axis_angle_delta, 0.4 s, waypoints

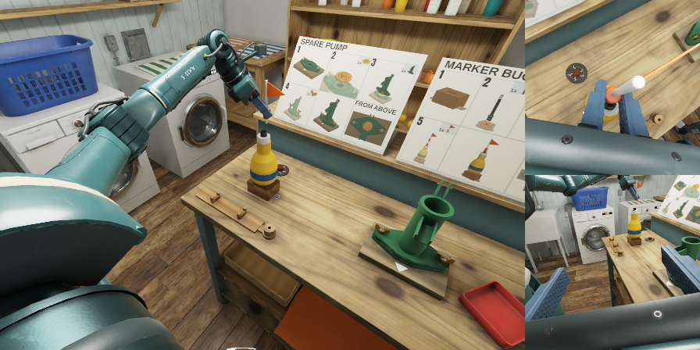R 287 -269 315, 26 96 -7, 96 -24 16, 110. L 620 415 296, 42 -41 -81, -70 -71 0, 16. Base. Head 36 40. Camera 98 50 600, 62 45 -64, 59 -81 0

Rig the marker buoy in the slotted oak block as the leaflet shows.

right position: 0.0 0.0 0.0
left position: -0.1 0.1 -0.4; rotation: 0.51 -0.25 0.82 0.2; gripper: 0.0
base: 0.0 0.0 0.0
